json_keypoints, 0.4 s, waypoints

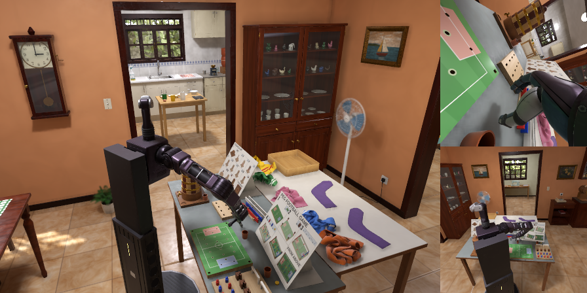R 343 -377 69, 38 -3 -93, 45 88 16, 55, tips 12 5 105, 20 73 105, 5 74 105, -8 34 55, -18 33 50. Base. Camera -797 -1216 1127, 70 60 -38, 64 -76 -2
{"arm": {"points": [297.9, -373.7, 179.9, 326.0, -409.9, 62.7, 359.9, -343.7, 74.7], "thumb": [12.3, 5.2, 104.6], "index": [19.6, 72.9, 105.4], "middle": [4.8, 73.5, 105.5], "ring": [-8.1, 34.2, 55.1], "little": [-17.6, 32.8, 50.2]}, "base": [0.0, 0.0, 0.000]}

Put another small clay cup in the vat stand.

{"arm": {"points": [277.8, -421.5, 185.5, 305.8, -457.7, 68.3, 339.9, -391.2, 80.3], "thumb": [12.4, 5.3, 104.6], "index": [19.6, 73.0, 105.4], "middle": [4.8, 73.7, 105.5], "ring": [-8.1, 34.2, 54.6], "little": [-17.4, 32.7, 50.2]}, "base": [0.0, -0.1, 0.000]}
